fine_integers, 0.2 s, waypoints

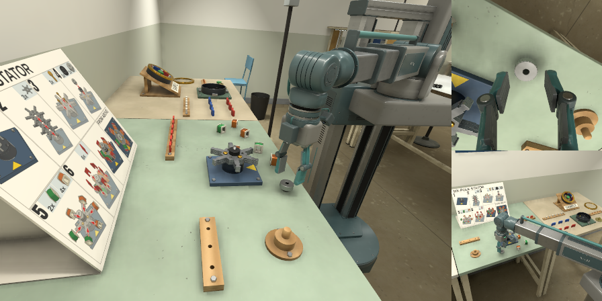R 430 -561 902, 0 0 -100, 87 49 0, 44. Camera 885 -799 1204, -87 16 -47, 14 99 7
42962,-56122,90176,15791,27111,-30,4397

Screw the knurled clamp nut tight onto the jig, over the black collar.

42963,-56122,88676,15904,27055,-15,4398
